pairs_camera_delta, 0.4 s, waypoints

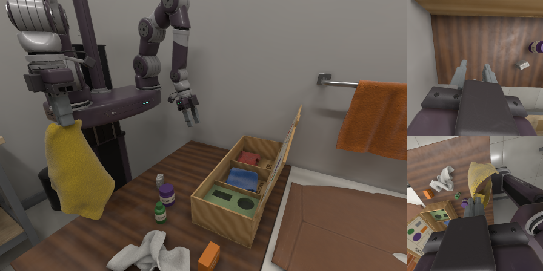R -345 -38 482, 1 92 40, -86 -19 47, 4. L -47 -61 912, 28 93 23, -61 36 -70, 40. Base. Camera 532, -1 -91 -41

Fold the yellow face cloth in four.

R: position x=+2 y=-19 z=-4 rotation rx=+0.5 ry=-0.2 rz=+0.1 grip=-3 | L: position x=+0 y=+0 z=+0 | base forward=+0 left=+0 turn_left=+0.0
